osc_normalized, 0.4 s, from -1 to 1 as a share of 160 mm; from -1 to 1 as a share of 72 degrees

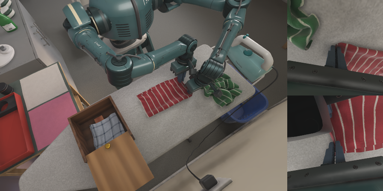R 379 91 134, 16 -8 -98, -6 -100 7, 5. L 458 90 134, -16 -7 -99, -5 -100 7, 3. Base. Camera 660 -255 813, -40 19 -90, 52 85 -6

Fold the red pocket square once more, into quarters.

[-0.002, -0.035, 0.066, 0.000, 0.000, 0.000, 0.89, -0.002, -0.036, 0.069, 0.000, 0.000, 0.000, 0.92, 0.000, 0.000, 0.000]
